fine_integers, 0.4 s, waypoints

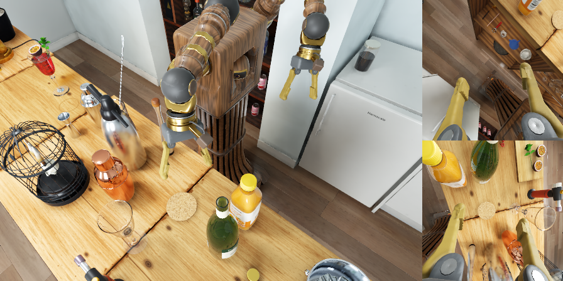R 367 -560 1263, 21 -26 -94, -43 -89 15, 100. L 434 -111 1212, 18 -40 -90, -55 -80 24, 100. Camera 665 -781 1828, -42 45 -79, 76 65 -4
36665,-55957,126317,28361,-6060,3939,10000,43415,-11134,121225,26606,-7526,4148,10000

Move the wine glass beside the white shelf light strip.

33671,-59155,124597,24878,-9998,6368,10000,41856,-16818,120096,21881,-10479,6579,10000
